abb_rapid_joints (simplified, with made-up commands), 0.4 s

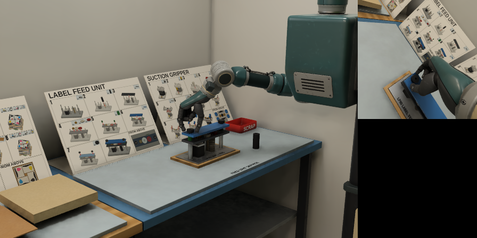R joints 46 32 -59 106 36 -71 34, 546 -6 136, 0 1 -100, 89 46 1, 18, tips 16 23 125, 15 70 125, 6 43 73, -10 39 65, -22 40 57. Torso joints 769. Base. Camera -529 1175 597, 67 -70 -26, -72 -69 0
MoveAbsJ [46.5,31.9,-58.8,105.6,36.0,-70.8,33.6], v10, fine, tool0;
g_MoveTo 18.5;
Set_thumb [15.5,23.4,124.6];
Set_index [15.1,70.4,125.4];
Set_middle [6.2,43.4,73.4];
Set_ring [-9.8,39.4,64.5];
Set_little [-21.9,39.8,57.3];
Set_torso [768.9];
Set_base [0.0,0.0,0.0];

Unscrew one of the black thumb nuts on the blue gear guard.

MoveAbsJ [42.9,15.6,-56.6,101.1,7.3,-105.1,76.9], v200, fine, tool0;
Set_thumb [15.4,23.4,124.6];
Set_index [15.0,70.2,125.4];
Set_middle [5.7,43.4,73.9];
Set_ring [-9.7,39.9,65.6];
Set_little [-21.5,39.7,58.6];
Set_base [-0.1,0.0,0.0];
